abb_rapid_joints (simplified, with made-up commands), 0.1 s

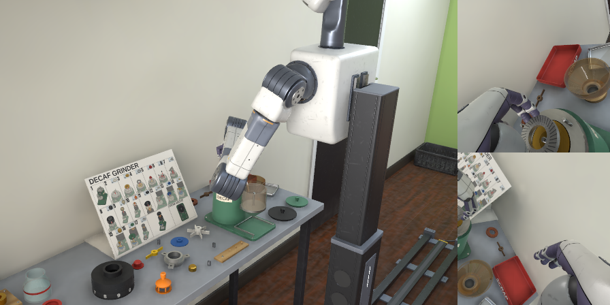R joints 5 53 2 126 62 -79 0, 450 -301 395, 0 0 -100, 87 50 0, 96, tips 15 -12 123, 21 106 124, 4 106 125, -13 107 122, -28 104 102. L joints 20 15 -52 108 14 -73 21, 450 -28 235, -1 1 -100, -81 58 1, 57, tips 15 -10 125, 24 -81 125, 7 -82 125, -10 -42 56, -22 -41 51. Torso joints 920. Base. Camera -642 1353 961, 58 -73 -36, -77 -63 3
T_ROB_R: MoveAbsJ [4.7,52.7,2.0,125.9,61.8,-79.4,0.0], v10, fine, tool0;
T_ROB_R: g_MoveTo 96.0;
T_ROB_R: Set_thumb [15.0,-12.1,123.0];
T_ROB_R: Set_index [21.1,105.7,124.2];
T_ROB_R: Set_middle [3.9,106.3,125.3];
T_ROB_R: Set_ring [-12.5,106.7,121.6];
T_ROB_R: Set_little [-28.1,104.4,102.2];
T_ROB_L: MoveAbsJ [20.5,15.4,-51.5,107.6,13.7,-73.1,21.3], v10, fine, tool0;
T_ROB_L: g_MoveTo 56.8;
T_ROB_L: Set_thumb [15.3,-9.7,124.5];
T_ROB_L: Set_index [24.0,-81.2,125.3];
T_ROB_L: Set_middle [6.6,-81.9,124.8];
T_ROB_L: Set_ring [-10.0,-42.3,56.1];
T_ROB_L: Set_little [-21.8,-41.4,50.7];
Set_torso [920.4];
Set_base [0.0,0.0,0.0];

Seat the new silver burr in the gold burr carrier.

T_ROB_R: MoveAbsJ [4.5,52.7,2.2,125.8,61.8,-79.2,-0.2], v20, fine, tool0;
T_ROB_R: Set_thumb [14.9,-12.0,123.1];
T_ROB_R: Set_index [21.1,105.6,124.2];
T_ROB_R: Set_ring [-12.6,106.7,121.6];
T_ROB_L: MoveAbsJ [19.8,15.6,-52.1,105.9,13.0,-70.5,21.4], v150, fine, tool0;
T_ROB_L: g_MoveTo 42.3;
T_ROB_L: Set_thumb [16.7,-29.8,122.5];
T_ROB_L: Set_index [22.9,-70.7,124.3];
T_ROB_L: Set_middle [6.5,-71.9,122.9];
T_ROB_L: Set_ring [-10.5,-41.8,56.7];
T_ROB_L: Set_little [-21.1,-40.6,51.3];
Set_base [0.0,0.1,0.0];
